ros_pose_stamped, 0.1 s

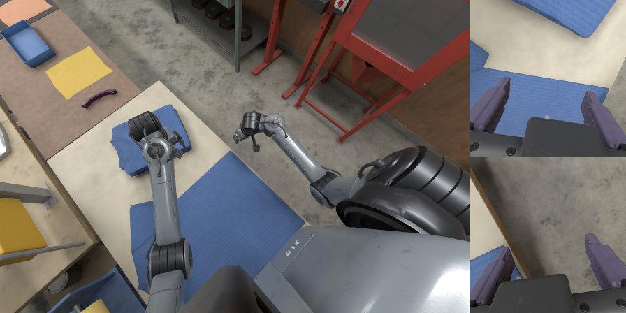R 429 -331 93, 20 -11 -97, -24 -97 6, 94. L 534 -23 238, 0 0 -100, 0 -100 0, 94. Base. Head -44 72. Camera 197 -36 897, 22 -22 -95, -70 -72 0
right_pose: {position: {x: 0.4289, y: -0.3309, z: 0.0927}, orientation: {x: 0.987, y: -0.117, z: 0.105, w: 0.043}}
right_gripper: {position: 0.0940}
left_pose: {position: {x: 0.5341, y: -0.0234, z: 0.2383}, orientation: {x: -1.000, y: 0.000, z: 0.000, w: 0.000}}
left_gripper: {position: 0.0940}
base: {forward: 0.0000, left: 0.0000, turn_left: 0.000}
head: {pan: -0.770, tilt: 1.254}

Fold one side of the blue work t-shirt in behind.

right_pose: {position: {x: 0.4319, y: -0.2904, z: 0.0911}, orientation: {x: 0.994, y: -0.082, z: 0.064, w: 0.031}}
left_pose: {position: {x: 0.5341, y: -0.0234, z: 0.2385}, orientation: {x: -1.000, y: 0.000, z: 0.000, w: 0.000}}
head: {pan: -0.770, tilt: 1.328}
